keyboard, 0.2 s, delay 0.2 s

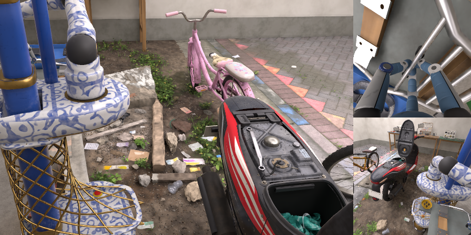R -680 625 1550, 21 98 3, -96 21 -17, 0, tips 0 -9 145, 5 4 145, -5 4 145. Base. Camera 705, 1 49 87, 100 -3 0

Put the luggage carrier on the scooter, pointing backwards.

> d1 r1 s1 i1 l5 z30
